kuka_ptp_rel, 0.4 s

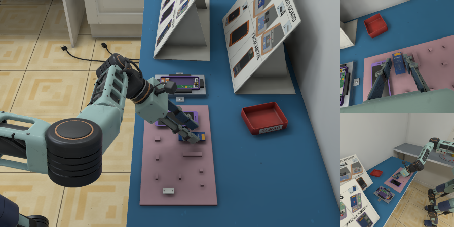R joints 30 89 73 110 -139 79 -78, 632 139 839, 67 -12 -74, -18 -98 0, 41. Torso joints 376. Camera 430 -632 1692, 13 70 -70, 98 -18 0

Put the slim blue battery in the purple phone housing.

GRIP(28.5)
